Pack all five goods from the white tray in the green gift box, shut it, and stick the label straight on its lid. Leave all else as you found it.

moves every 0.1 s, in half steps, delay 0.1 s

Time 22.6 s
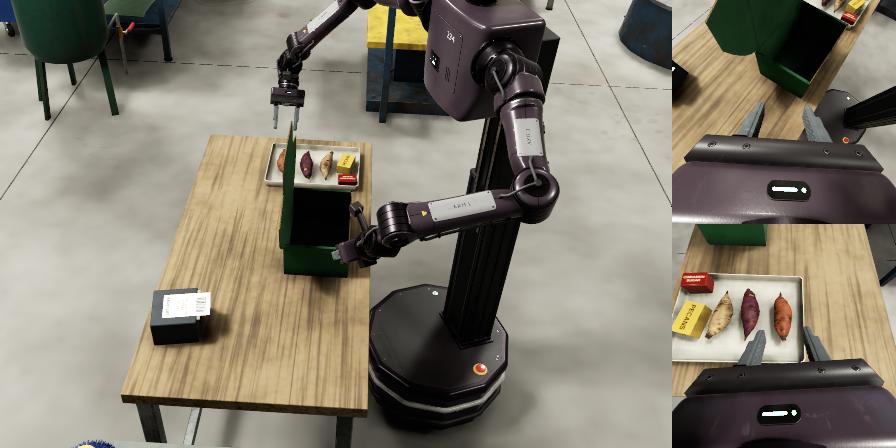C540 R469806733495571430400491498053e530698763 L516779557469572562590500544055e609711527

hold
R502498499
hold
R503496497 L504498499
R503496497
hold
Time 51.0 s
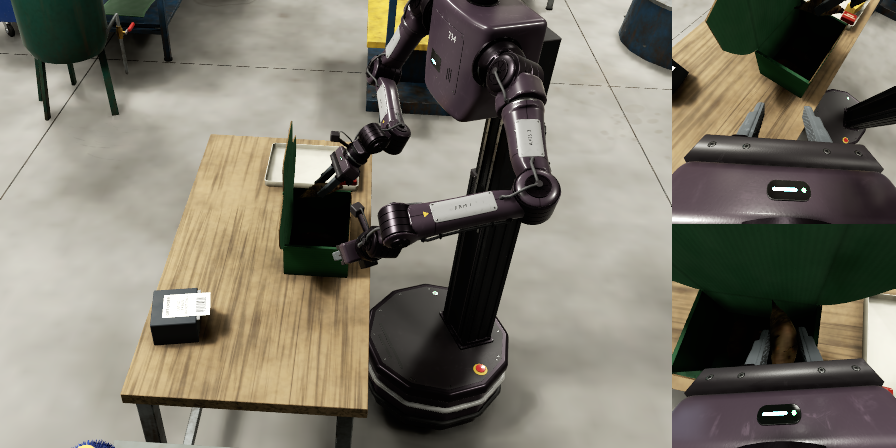C540 R497796637432573488484500599039e544748722 L516779556469572562590500544055e609711527

R499498487500510500500e549526449
hold
hold
hold
hold
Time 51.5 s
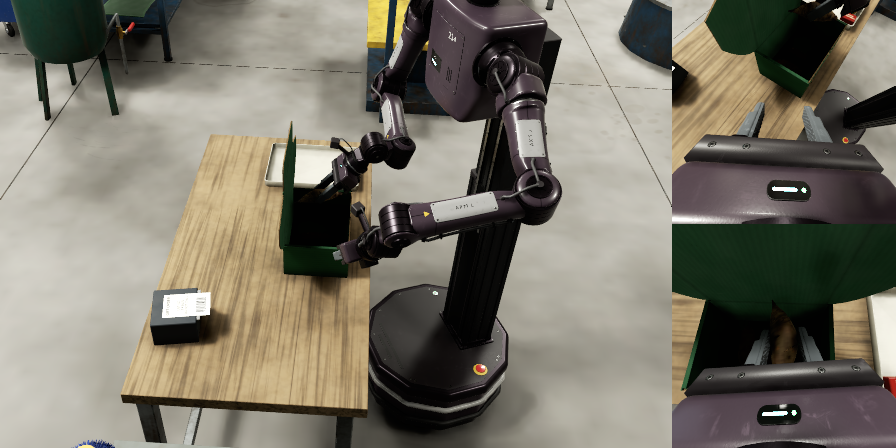C540 R497795632431572494492500600039e549752710 L516779557469572562590500544055e609711527

hold
hold
R501496502
hold
hold
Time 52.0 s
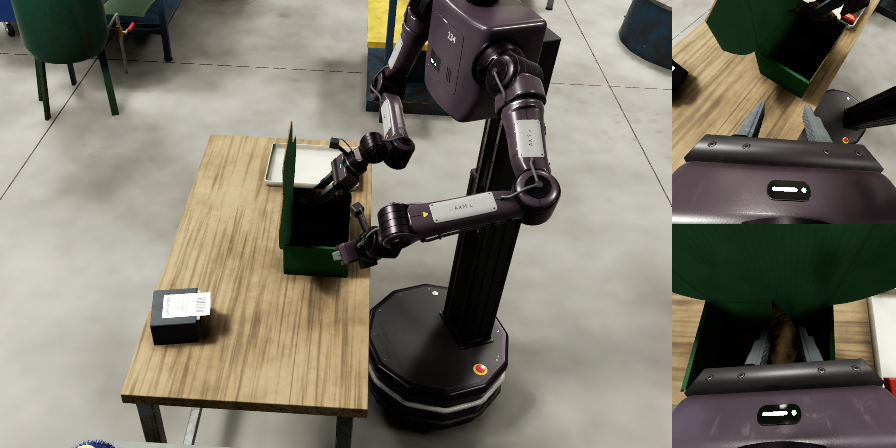C540 R496795632431572494492500600039e549752710 L516779556469572562590500544055e609711527

hold
R500516506500504494500
R499534508502506487500e497498500
R499550511503508479500e491496505
R496562514503510473500e502500506
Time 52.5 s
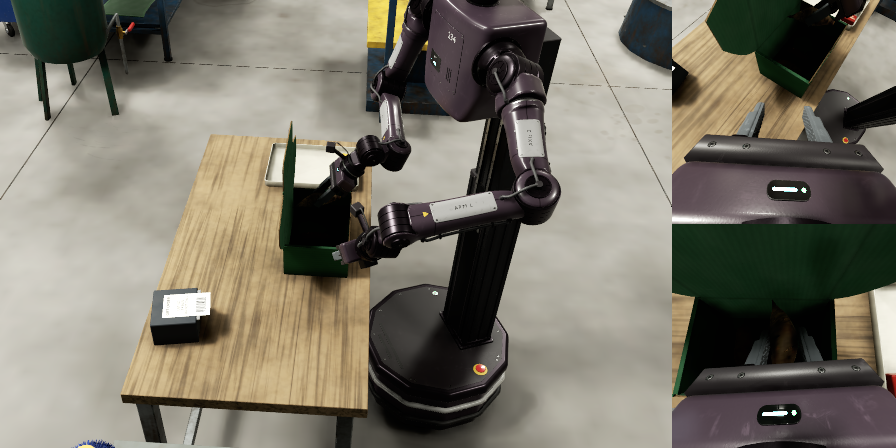C540 R496801633436577497495499600039e549752710 L516779556469572562590500544055e609711527

R496572514505512472500e523508499
R501578513503512473500e542514484
R504574510502510477500
R504566507501506483500
R504552505
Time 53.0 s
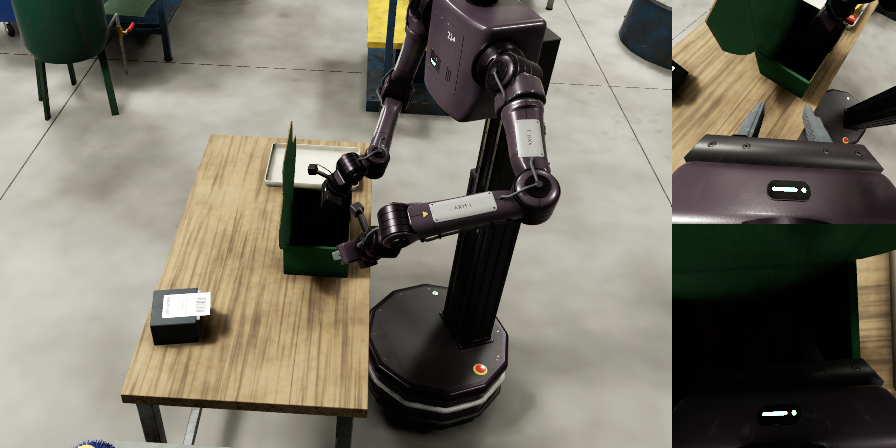C540 R495821635456590507505495600039e556754708 L516779556469572562590500544055e609711527

R503536503499500498511
R501518504
R500504503
R501498502500500500500
hold
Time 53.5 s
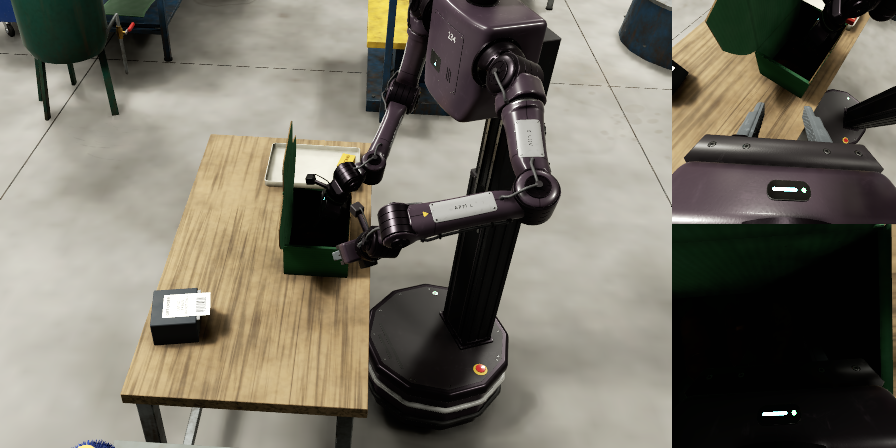C540 R495828636458590507505495600050e560755705 L516779557469572562590500544055e609711527

hold
hold
hold
hold
R500476503
R498450501
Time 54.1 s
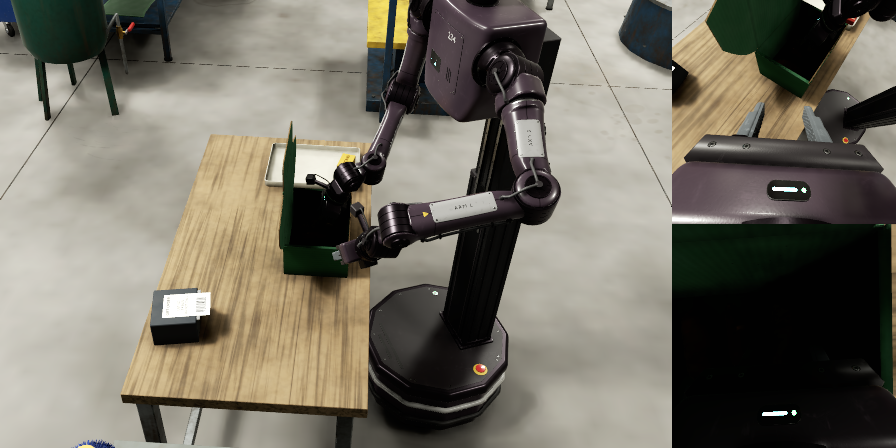C540 R495827636458590507505495600050e560755705 L516779556469572562590500544055e609711527

R499424498499498508500
R502410496497494518500
R505410493495488525500
R506418498495484528500
R506434513495478525500
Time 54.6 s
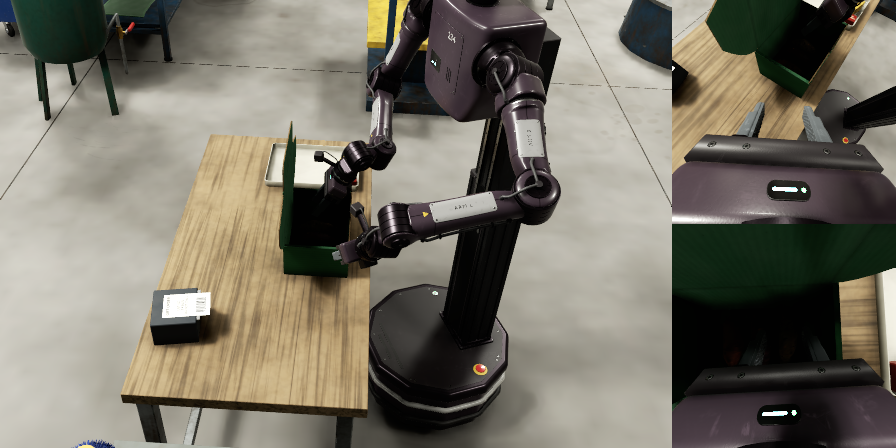C540 R495806634445583501499498600050e546751713 L516779557469572562590500544055e609711527

R509454529495474518524e474470571
R513474545495468510500e527480601
R513490558497464503500
R516498563496464501500
R514498562496464501500
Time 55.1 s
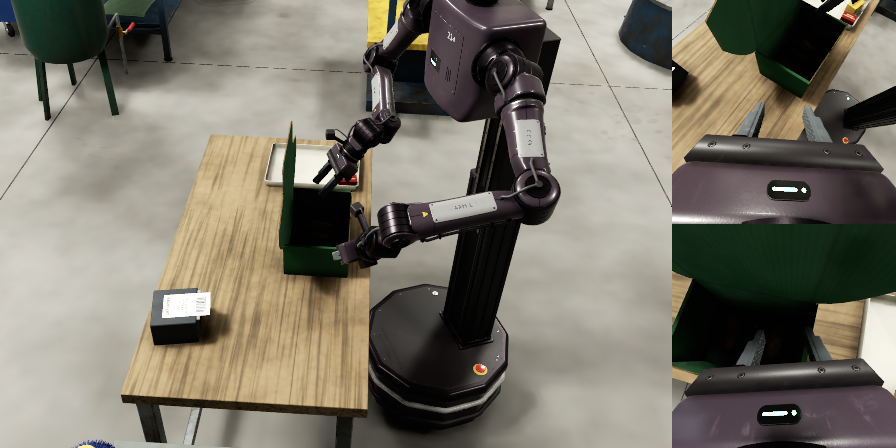C540 R498797644439577481471501596062e544743736 L516779557469572562590500544055e609711527

R514500559497464500500
R516502558497462500500
R519506558496462498500
R521508561496464498500
R524510561496464498500
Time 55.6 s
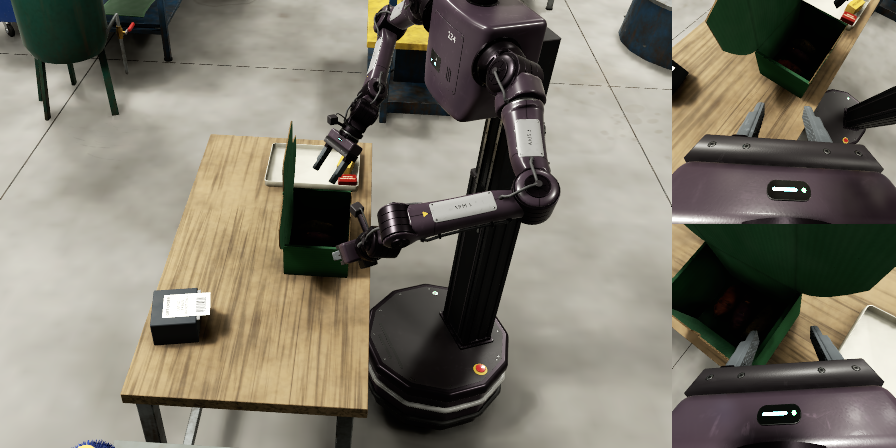C540 R501798660449576459440504580074e552724762 L516779557469572562590500544055e609711527

R523510560497462500500
R524514558499464498500
R523516557497464500500
R526518557497464500500
R526520557497464500500
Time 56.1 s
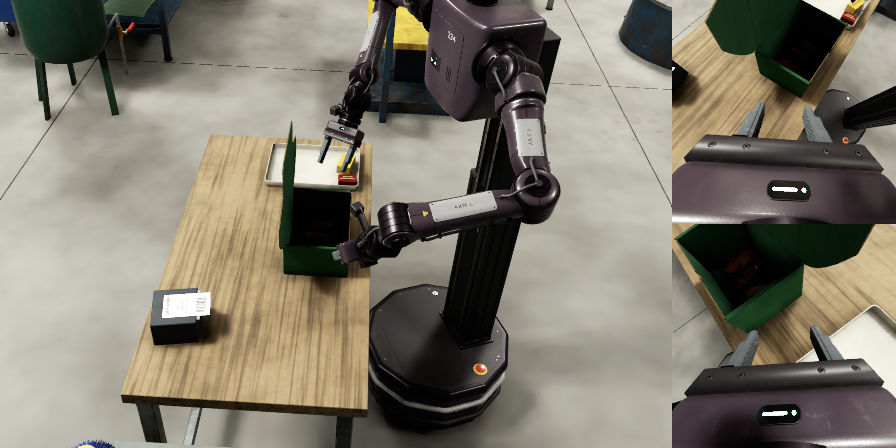C540 R507802677467575442417506555074e549702772 L516779557469572562590500544055e609711527

R526520557496464498500
R529520557496464498500
R529520557497464500500
R529520557497464500500
R526518557497464500500
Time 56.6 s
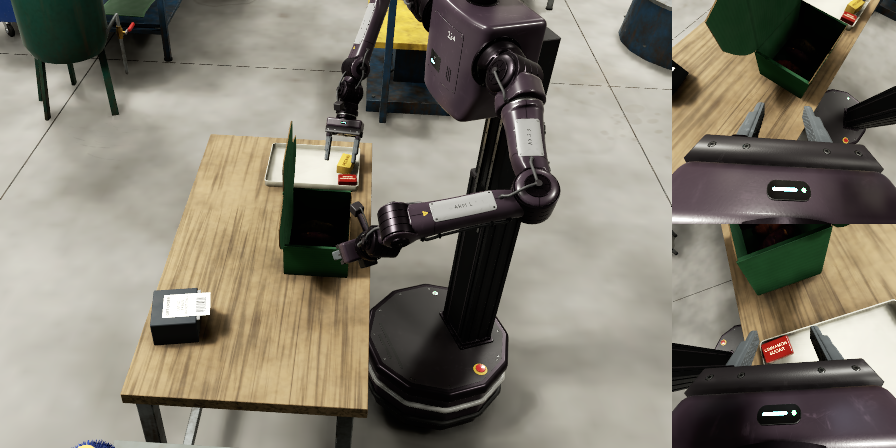C540 R514807692490573433403508524074e548694774 L516779557469572562590500544055e609711527

R525518553497468500500
R520514541497474500500
R514508528497482500500
R508504515500490500500
hold
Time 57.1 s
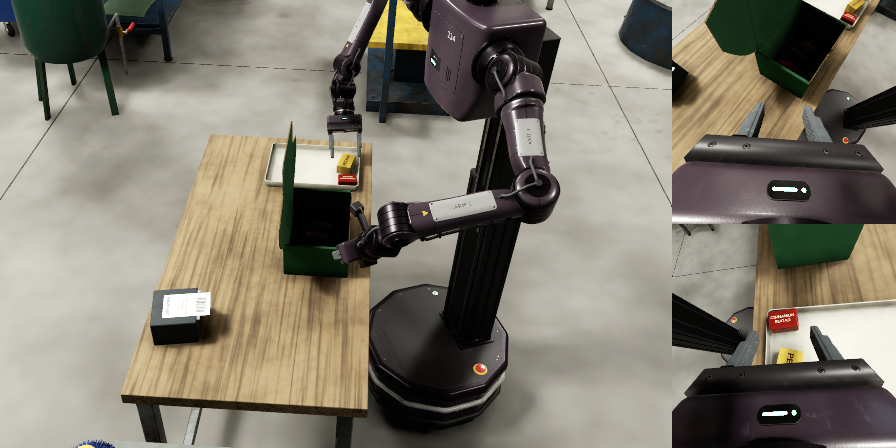C540 R519811704506571430400508499074e548694774 L516779557469572562590500544055e609711527

R503500500
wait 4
R504498499
hold
hold
hold
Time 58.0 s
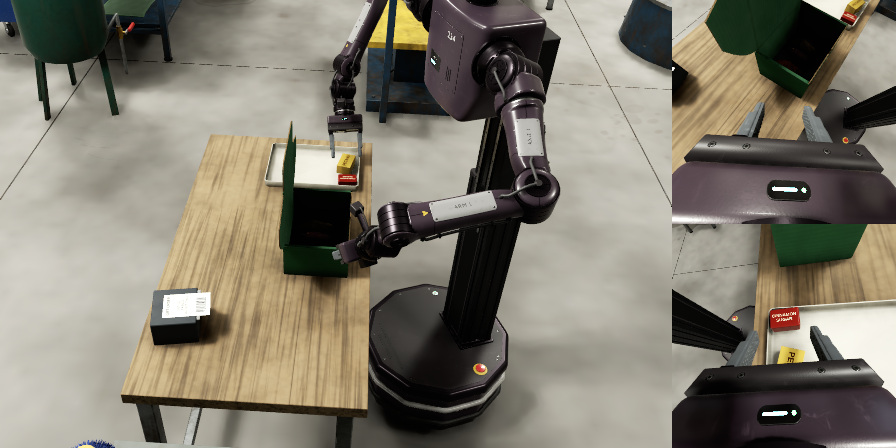C540 R520811704507572431400509499074e548694773 L516779557469572562590500544055e609711527

R505514488501502507497
R510530472499506514500
R510542460501506513500
R506546458501502507500
R494534466
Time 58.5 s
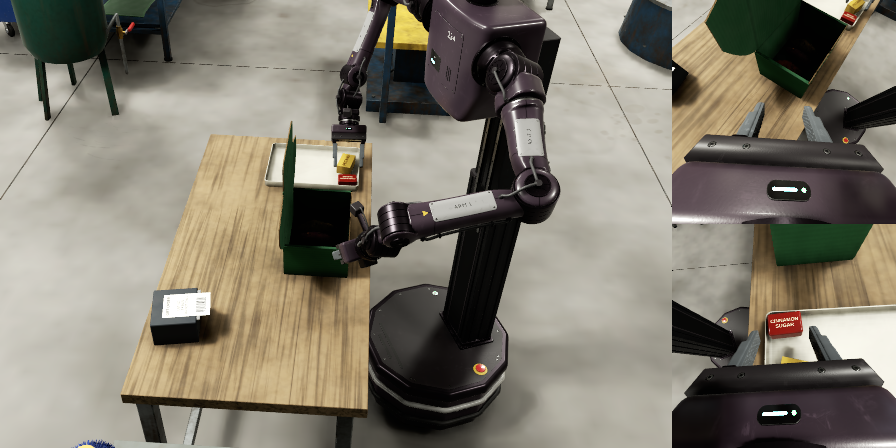C540 R521819697500572430400501502071e549700773 L516779557469572562590500544055e609711527

R486522478
R481512487
R481510490500502500496
R488516486
R496520480
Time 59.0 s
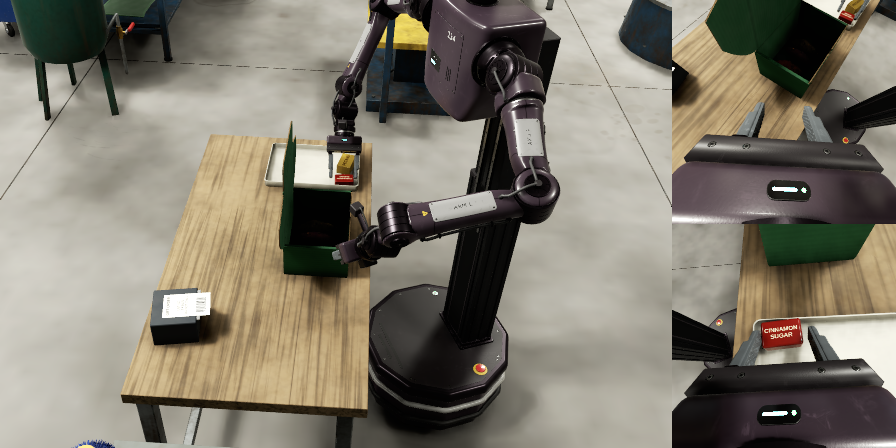C540 R517824692499572430400501502067e549709769 L516779557469572562590500544055e609711527

R500514484
R502504496501500502500
hold
R503498503500500500495
hold
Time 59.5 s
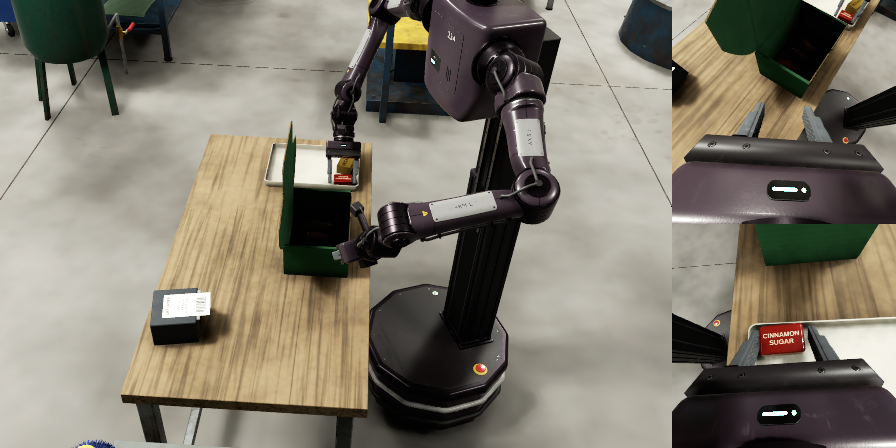C540 R516827689499572431400500502067e549713768 L516779557469572562590500544055e609711527

hold
hold
hold
R502500499500500500495
hold
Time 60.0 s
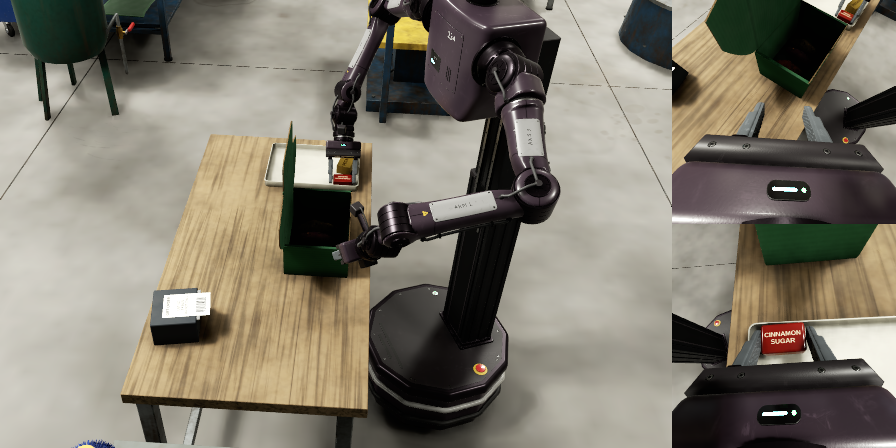C540 R516827690499572431400500502060e549713768 L516779557469572562590500544055e609711527

R503500500500500500495
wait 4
R502476509
R502452517
R497430521498502501500
R495418512498508501500
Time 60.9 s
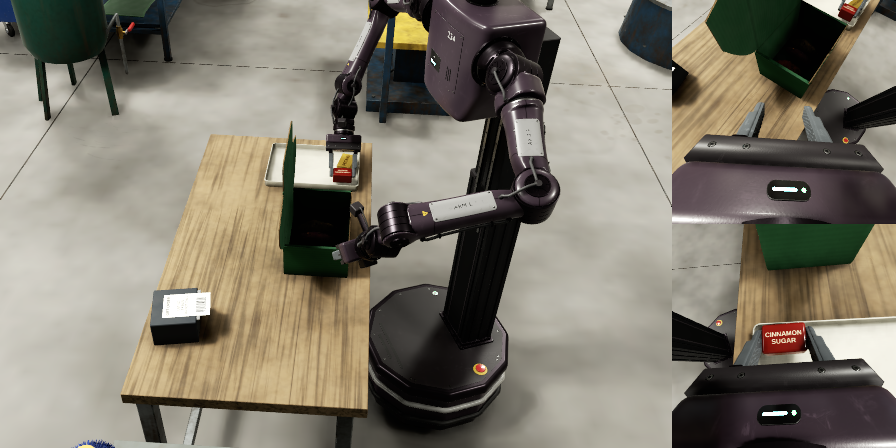C540 R516820692499572431400500503060e549708770 L516779557469572562590500544055e609711527

R487422482500518500500
R477432449500530500500
R472442431500536500500
R468448427498538501500
R467454425498538501500
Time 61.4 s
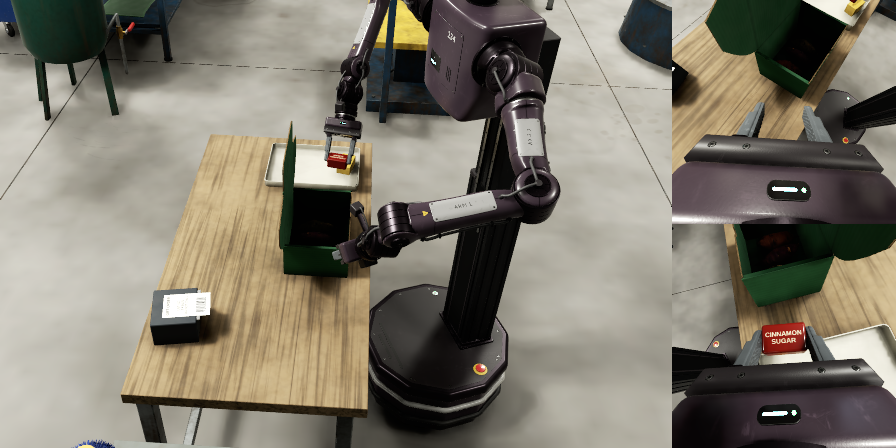C540 R511801682482572433404500526060e548695773 L516779557469572562590500544055e609711527

R471460427500536500500
R472466426500536500500
R471472424498538501500
R470480423498538501500
R471488422501538502500
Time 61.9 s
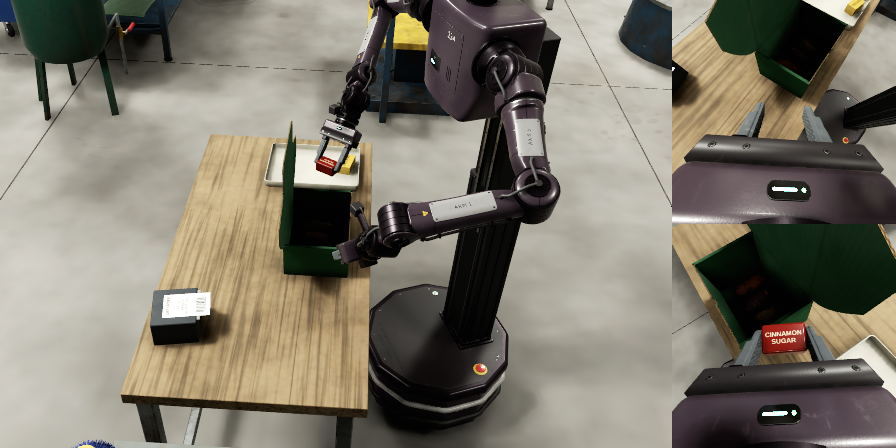C540 R502792661460572443419501558060e549709770 L516779557469572562590500544055e609711527

R471496419501538502500
R473502417500536500500
R474506419500536500500
R474508419500538500500
R476508420500538500500
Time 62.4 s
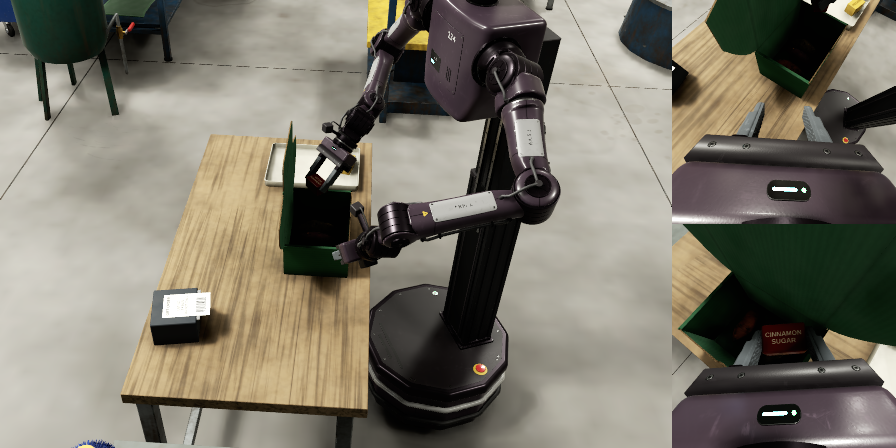C540 R494793638443572461444500583060e550737748 L516779557469572562590500544055e609711527

R477508419501538502500
R477508422501536502500
R478506426500534500500
R483502444500526500500
R488500462498518501500
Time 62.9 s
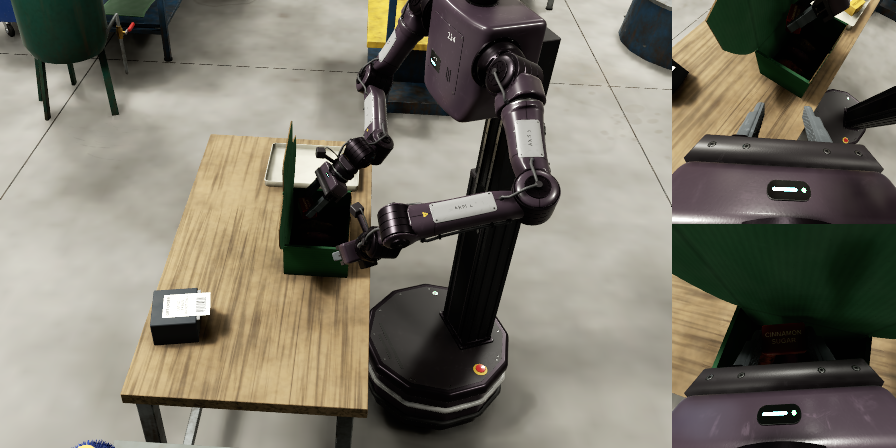C540 R488795616433572483475500597060e538748712 L516779556469572562590500544055e609711527

R495500486498510501500
R502498499
hold
hold
hold
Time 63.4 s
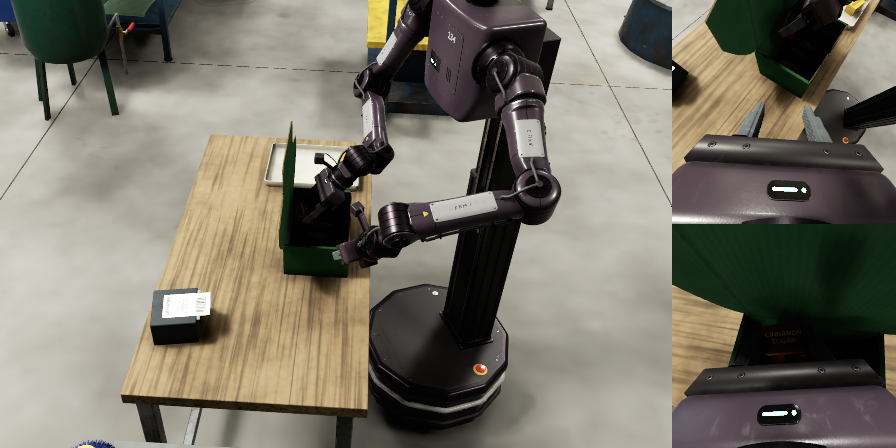C540 R487795612432572487481500598060e536747703 L516779557469572562590500544055e609711527

hold
hold
R501498504
hold
hold
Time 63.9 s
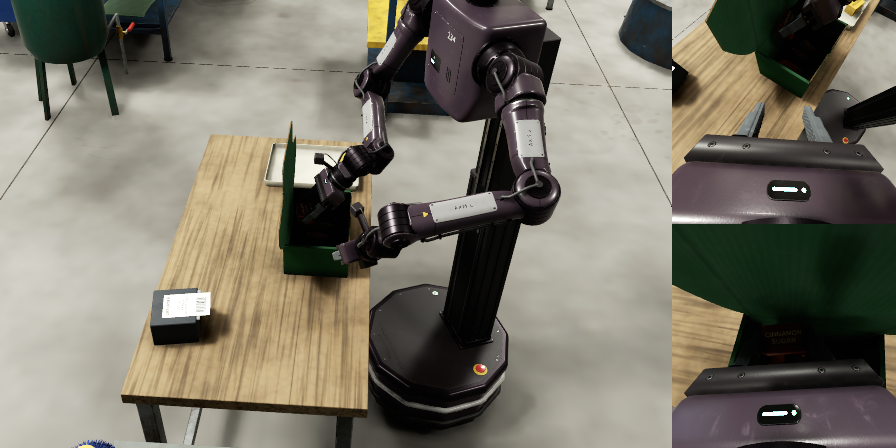C540 R487795612432572487481500598060e536747703 L516779556469572562590500544055e609711527

hold
R497514503500508497500
R489532502501514492500
R483550502501520489500
R479562503501526486500
R484568503499524487500
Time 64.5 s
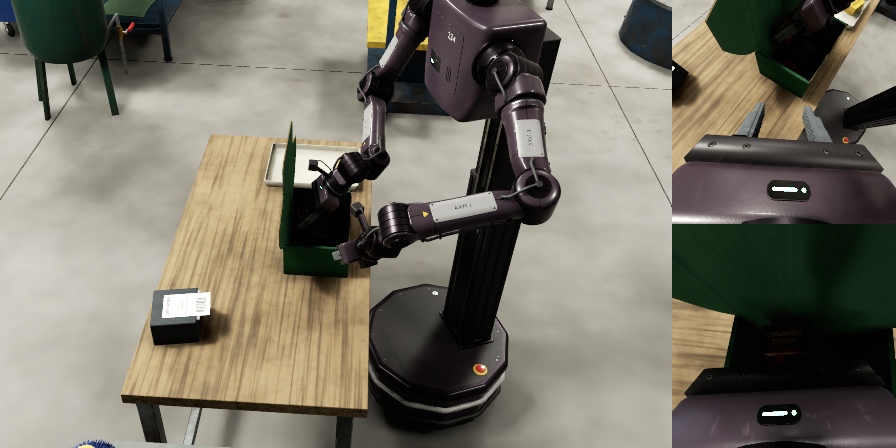C540 R484802612435576494490500600060e540749698 L516779556469572562590500544055e609711527

R493566504498520489500
R498554504499510493500e527502461
R501536504500504497515e517500474
R503518503
hold
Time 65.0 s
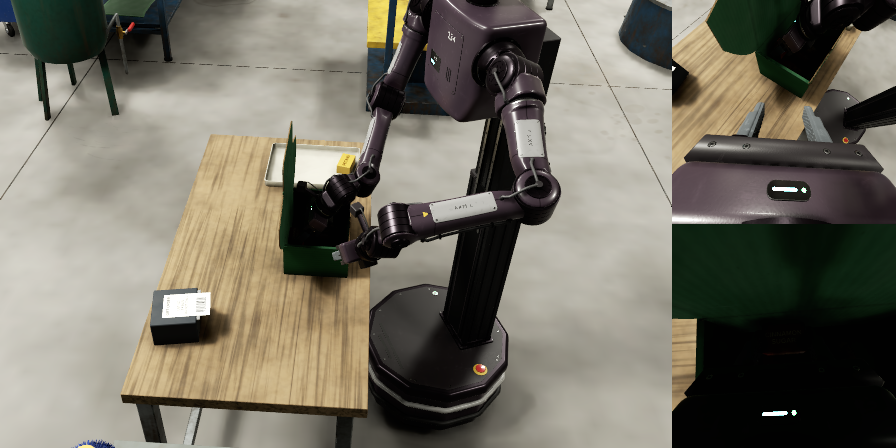C540 R481818612441581503506500600060e547750688 L516779556469572562590500544055e609710527

hold
hold
hold
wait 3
R501474502
R503448503498498501500
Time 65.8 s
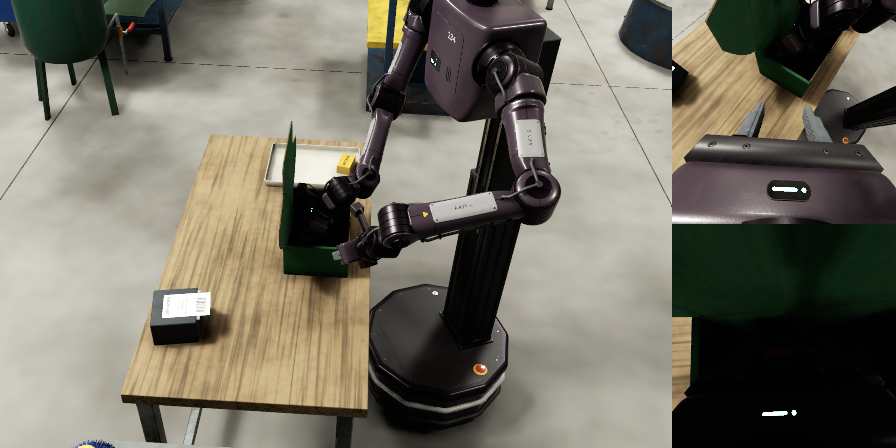C540 R481819612441581503506500600075e547750687 L516779556469572562590500544055e609710527

R508428503500490506500
R518420505501482510500
R527428516499474514500
R533446532499470514484e482496580
R534468560498468510500
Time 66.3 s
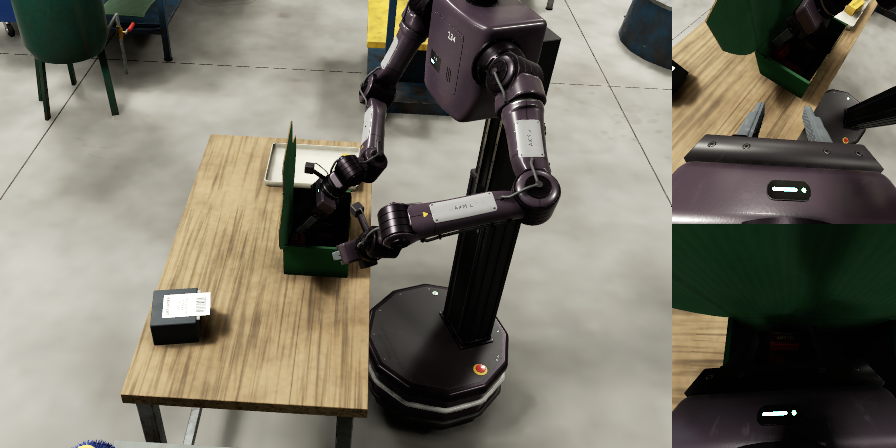C540 R485802613436577495493501600075e539748699 L516779556469572562590500544055e609710527

R532484586500468506500
R531494600500470503500
R531498603498472501500
R530500601498472501500
R530500598498472501500
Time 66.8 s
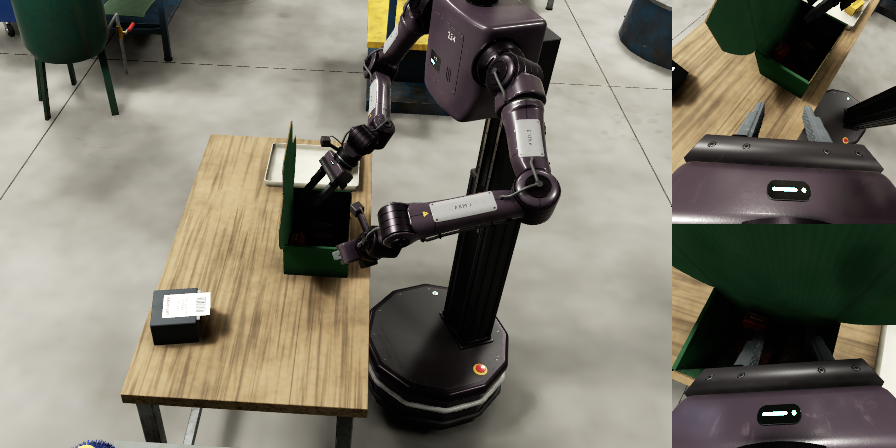C540 R493797636437574475464501593059e546744734 L516779557469572562590500544055e609711527

R533502599500472500500
R533506599500472500500
R534510600500472500500
R534512600500472500500
R534514600498472501500
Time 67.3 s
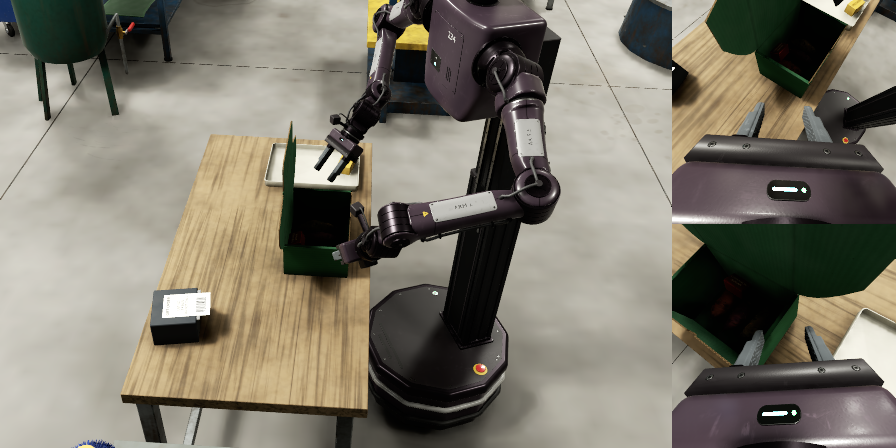C540 R502798663445573459441501581059e551720764 L516779557469572562590500544055e609711527

R534516600498472501500
R534520600500472500500
R536522599500472500500
R535522597500472503500
R536522596500472503500
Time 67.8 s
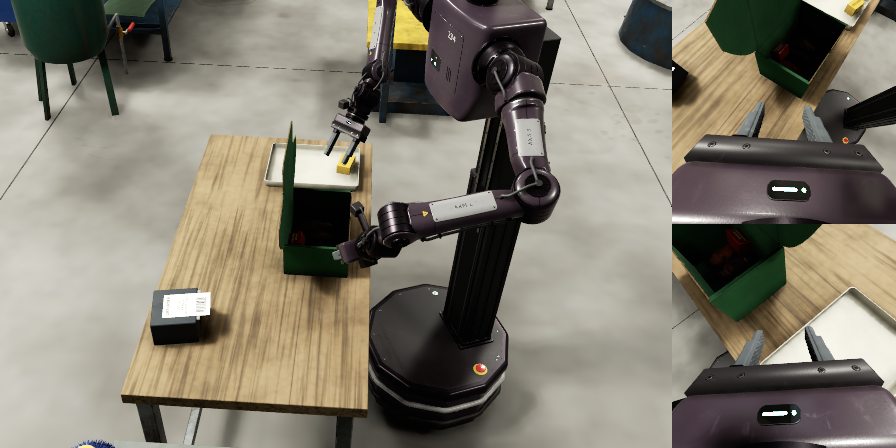C540 R511803690458573446422501562059e549693774 L516779557469572562590500544055e609711527

R537524598498472501500
R537524598500472500500
R536522593500472500500
R534522587500474500500
R526516570498480501500
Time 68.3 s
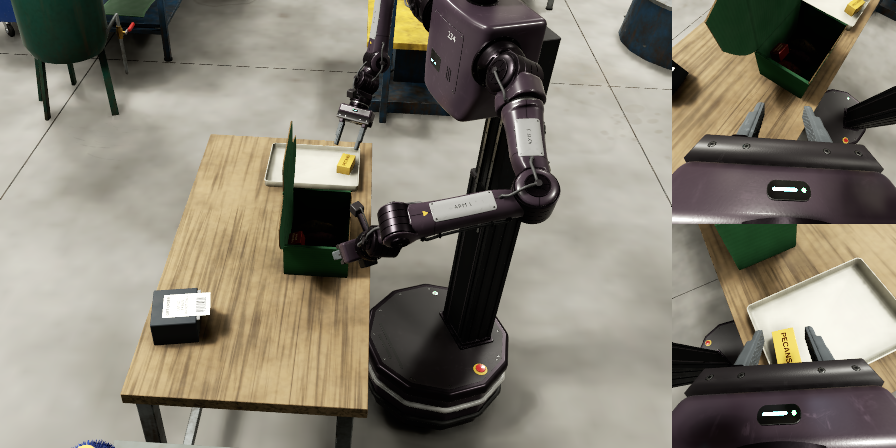C540 R520809717473572436408500539059e548685775 L516779557469572562590500544055e609711527

R521510548498486501500
R513506524
hold
R502498499
hold
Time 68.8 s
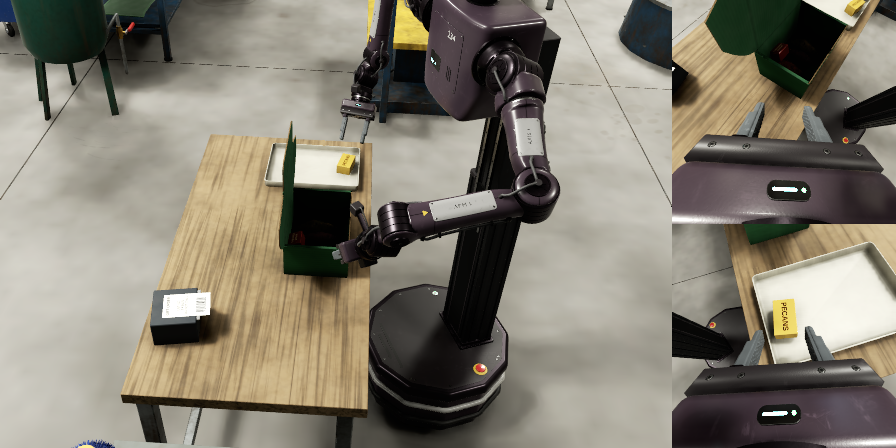C540 R524812728480572433404500528059e549685775 L516779557469572562590500544055e609711527

hold
hold
R502500499
hold
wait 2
R497514484500500500497
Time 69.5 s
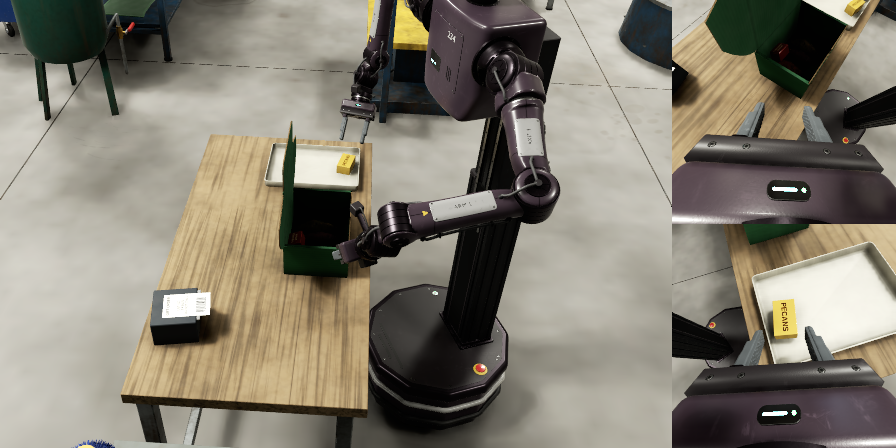C540 R524812728480572433404500529059e549685775 L516779557469572562590500544055e609711527

R492530470
R491538463
R491540463502498499500
R488534468
R484528479500500500496
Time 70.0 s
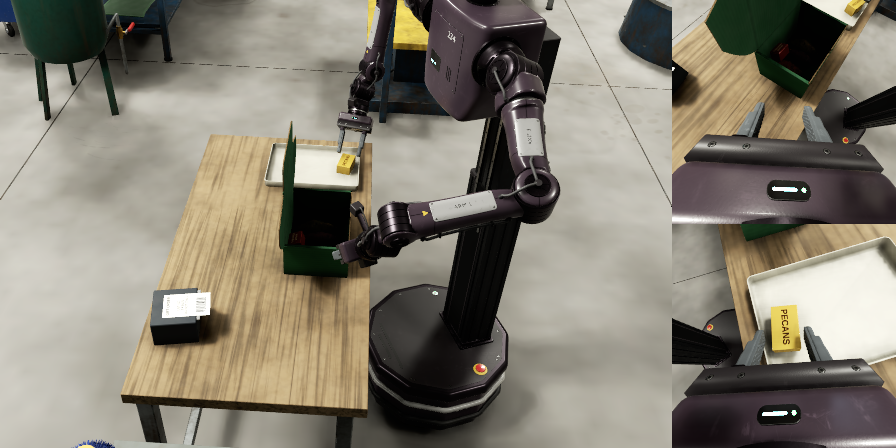C540 R521821719481572433404500528056e551694774 L516779557469572562590500544055e609711527

R487524479
R494522478
R497514487
R499504496
hold
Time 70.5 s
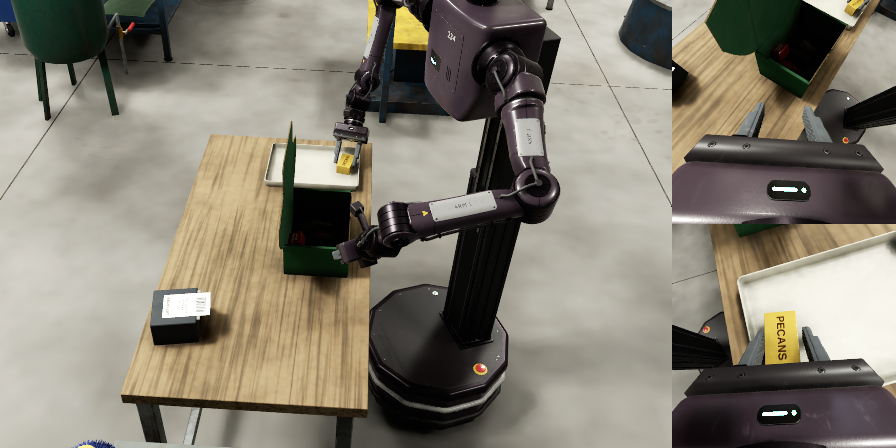C540 R518827715481572433404500528052e551702773 L516779557469572562590500544055e609711527

R503498500500500500495
hold
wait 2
R503498500501500502495
hold
R502500499500500500495
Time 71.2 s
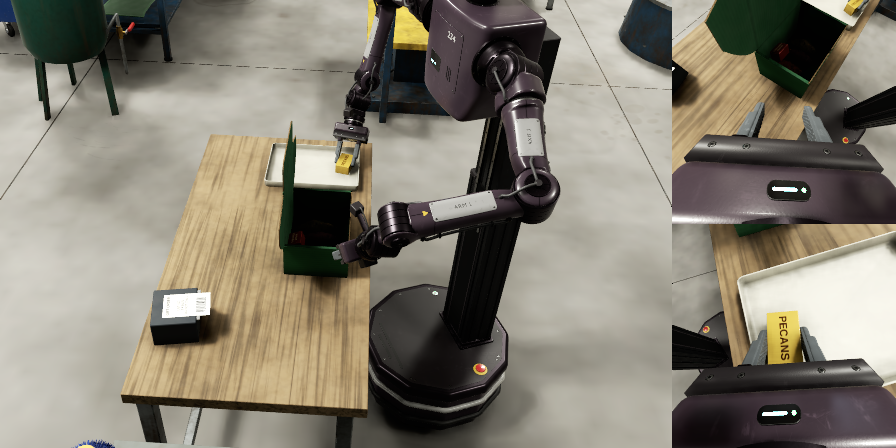C540 R518827715480572433404500528044e551702773 L516779557469572562590500544055e609711527

hold
hold
hold
R504476510500500500505
R507450518
R506428516500504500500
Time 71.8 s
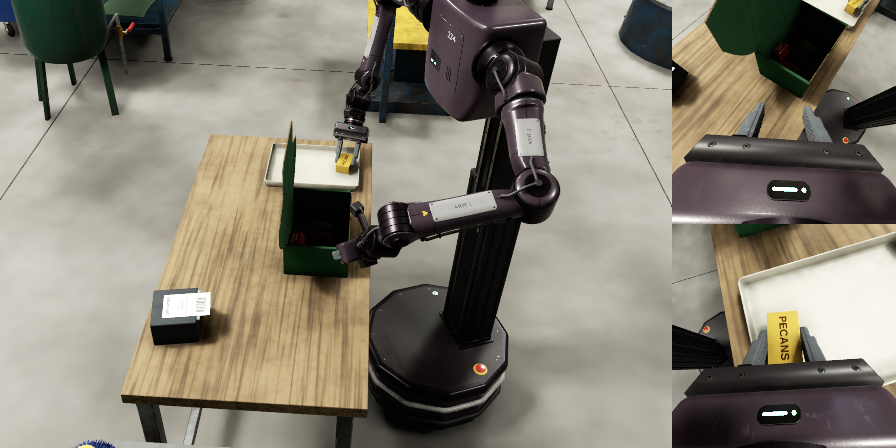C540 R519825715481572433404500528044e551700773 L516779557469572562590500544055e609711527

R504418505500508500500
R492422470500516500500
R481436432498526501500
R472448410498532501500
R470456404500534500500
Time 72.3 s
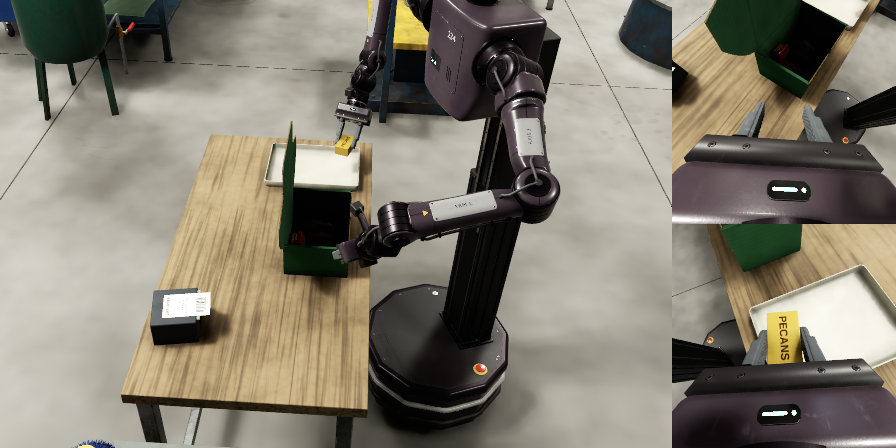C540 R517806710473572436408500540044e548683775 L516779557469572562590500544055e609711527

R470464402500534500500
R470472402500534500500
R470482402500534500500
R469488400500534503500
R470492399500532500500
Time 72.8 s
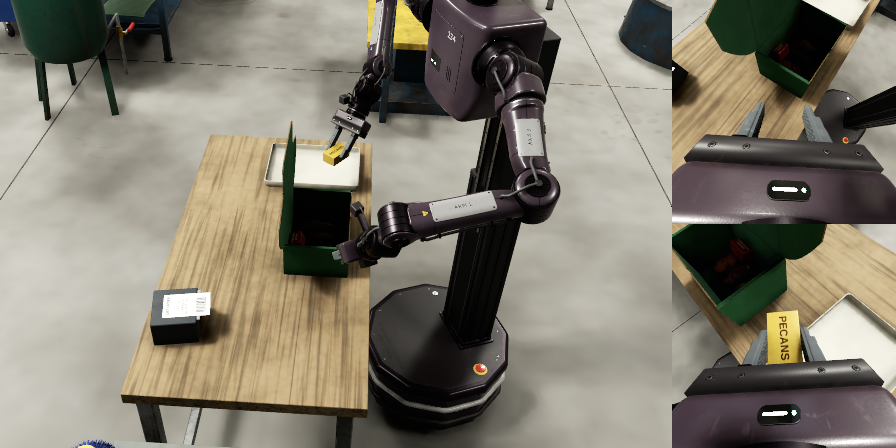C540 R509797683454572448426500567044e549695774 L516779557469572562590500544055e609711527

R469494400500532500500
R469496400501534502500
R469498400501534502500
R471498400500534500500
R471496400500534500500
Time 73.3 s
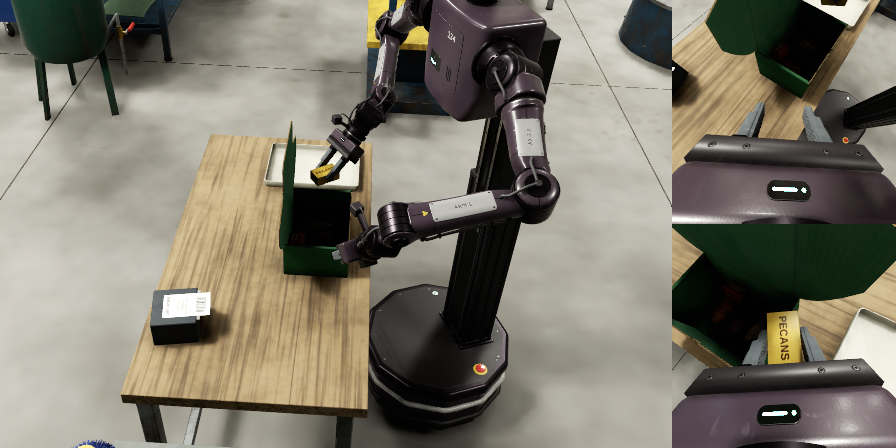C540 R500796655440572466450500587044e554731757 L516779557469572562590500544055e609711527

R474496403500532500500e450572355
R477496406500530500500e420534360
R479496428500524500500e423508387
R485496452498516501500e447496421
R494496478498508501500e476496460
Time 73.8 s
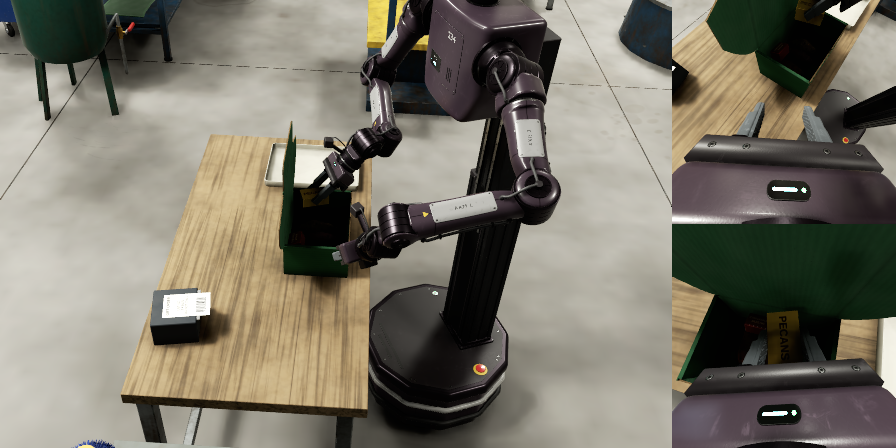C540 R493796630433572484477500597044e540747720 L516779556469572562590500544055e609711527

hold
hold
hold
hold
hold
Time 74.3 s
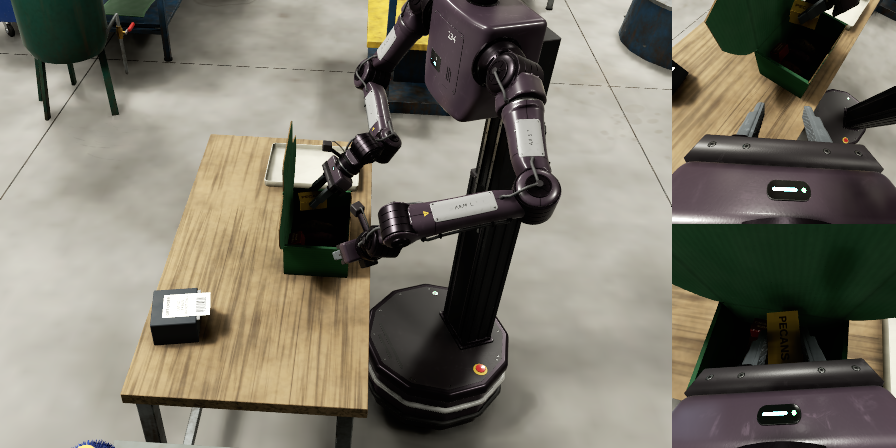C540 R492795627432572486480500598044e537746716 L516779557469572562590500544055e609710527

R495514504500508494500
R489532509501514489500
R486548512501520483500
R483558514500524479500
R486566515500524479500
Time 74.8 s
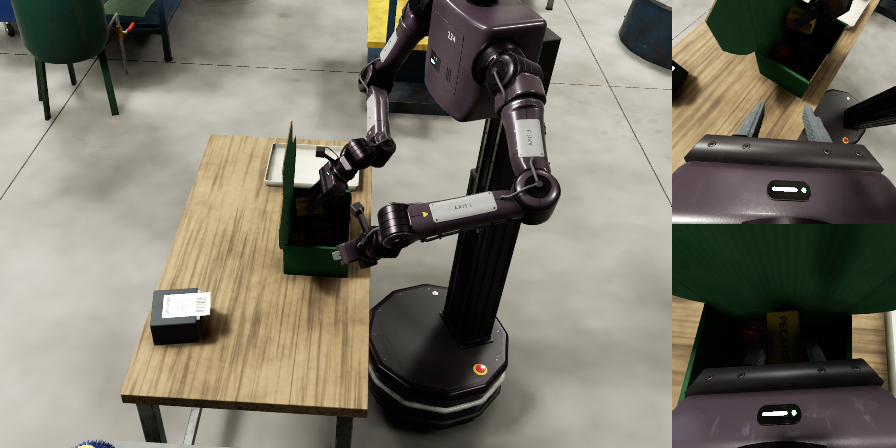C540 R489802628437577493490500599044e541749713 L516779557469572562590500544055e609710527

R492566512501520483500
R498554507499512490500
R501538504499504496515
R503520503
R501504502
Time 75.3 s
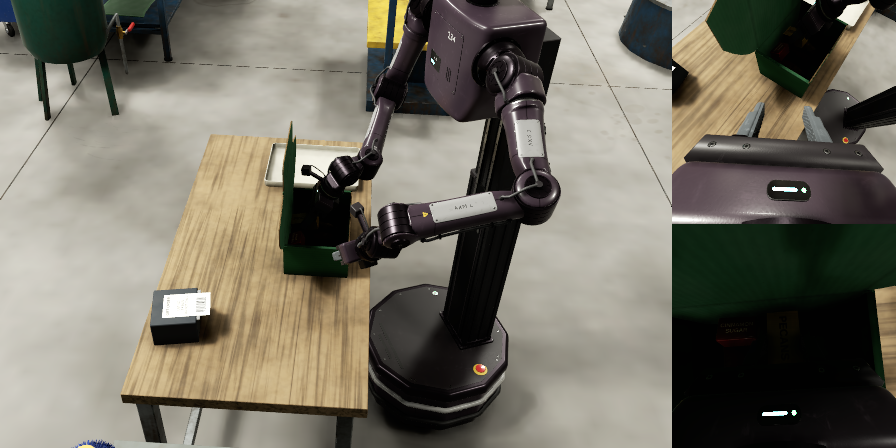C540 R487818630447585503505500600044e550753706 L516779556469572562590500544055e609710527

hold
hold
hold
hold
hold
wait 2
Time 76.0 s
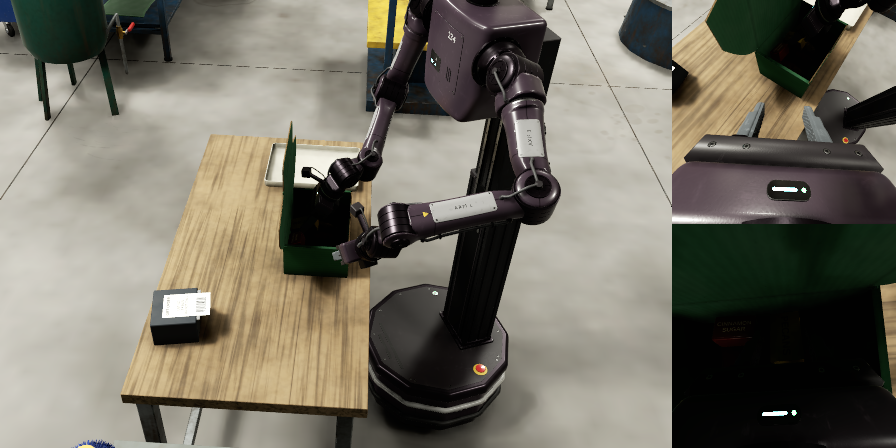C540 R487819630447585503505500600059e551753706 L516779556469572562590500544055e609710527

R501498504
hold
R501498504
hold
hold
R501476502e495500497 L485496495496500498500
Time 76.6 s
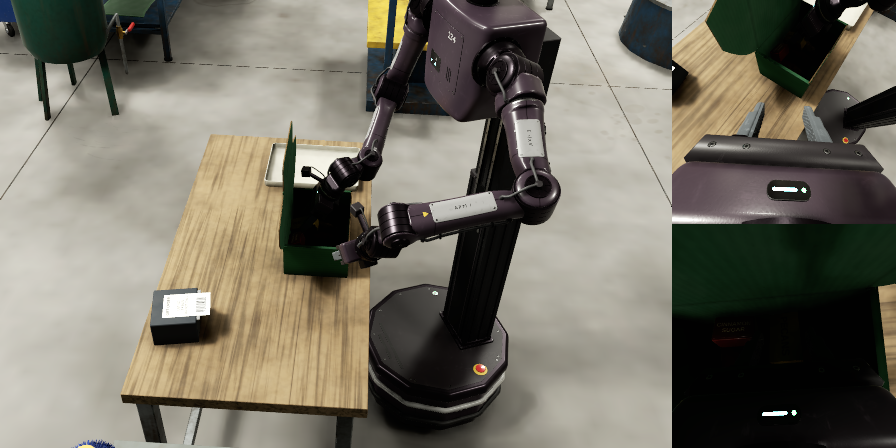C540 R487819630447585503505500600059e551753706 L516779556469572562590500544055e609710527

R501450502500500503500e483494504 L463494485492498497500e452496500
R502430499499492508500 L441490475489498494500e428484499
R505424496499484514500 L426488467485498492500e406476502
R509432495498478515500 L419488465482498492500e396468509
R520444496496474517496 L417488463482498492500e388460518
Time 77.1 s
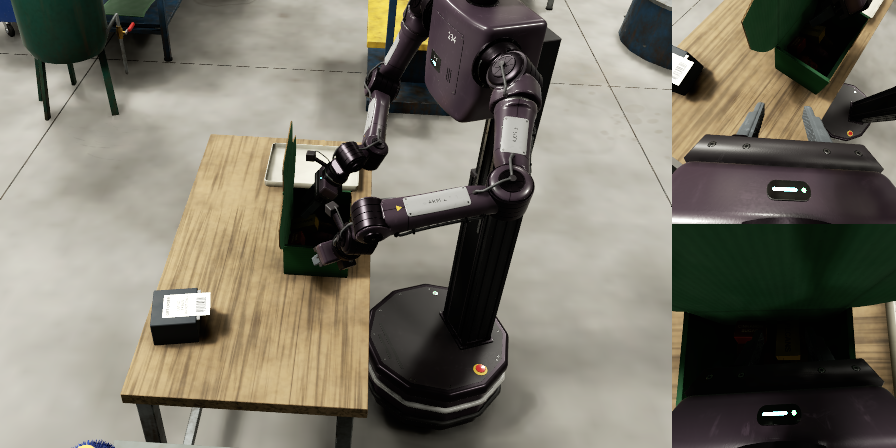C540 R487803629441581497497501600059e544751711 L502778550473579555589499545055e595708527

R541452501489470512500 L420486463482498492500e387454529
R561458506483470504500 L427486465483498493500e391450537
R573460511480470499500 L442486473485500495500e409458542
R578462514478470496500 L460488482487500498500e431470536
R575462516479470494500 L482494492
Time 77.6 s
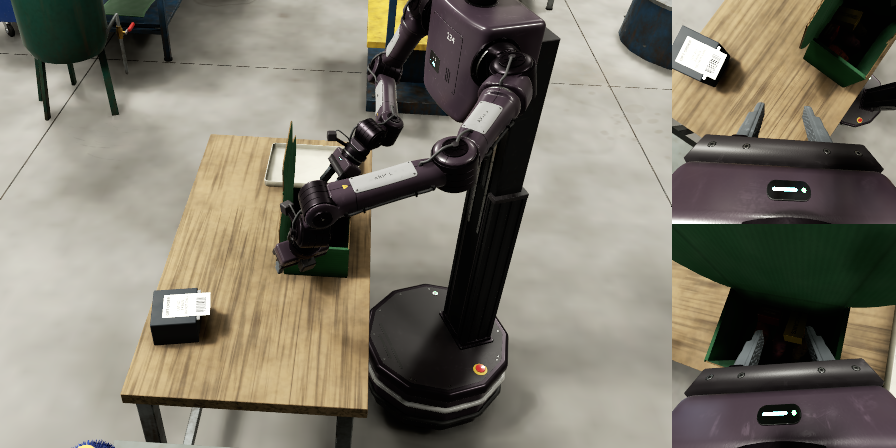C540 R501791630441575470469513594059e548748729 L482775540478588543589499546055e568696534

R571460520483470493500
R556460528493468495500
R537460537503466497500
R513466545511468501500
R494472551520470504500
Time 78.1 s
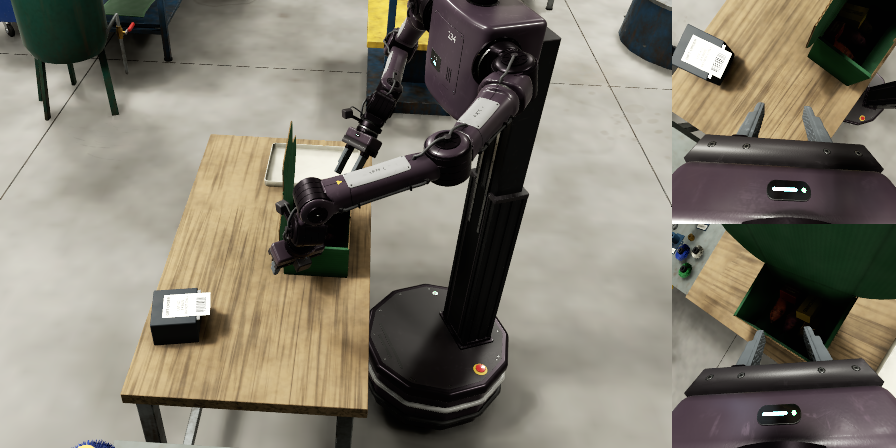C540 R515780637457575450444521580055e560738752 L481775539478588542589500546055e564694537

R482474553527472506500
R478476551528476508500
R477476549525478507500
R478478548524478506500
R483482539521482506500
